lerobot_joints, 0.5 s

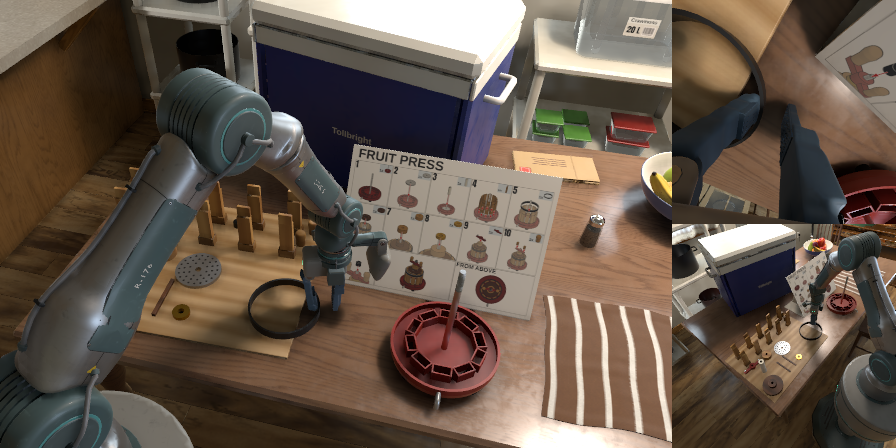R joints 36 44 103 1 33 132, 475 -323 787, 0 1 -100, 19 -98 -1, 30. Torso joints 143. Base. Camera -299 -365 1706, 74 4 -67, 7 -100 2
{"j1.pos": 36.2, "j2.pos": 44.3, "j3.pos": 103.0, "j4.pos": 0.7, "j5.pos": 32.6, "j6.pos": 132.0, "grip.pos": 34, "t1.pos": 142.5, "forward.pos": 0.0, "left.pos": 0.0, "turn_left.pos": 0.0}

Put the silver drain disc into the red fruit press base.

{"j1.pos": 34.6, "j2.pos": 39.5, "j3.pos": 106.5, "j4.pos": -0.7, "j5.pos": 31.8, "j6.pos": 127.1, "grip.pos": 10, "t1.pos": 142.5, "forward.pos": -0.1, "left.pos": -0.1, "turn_left.pos": 0.0}
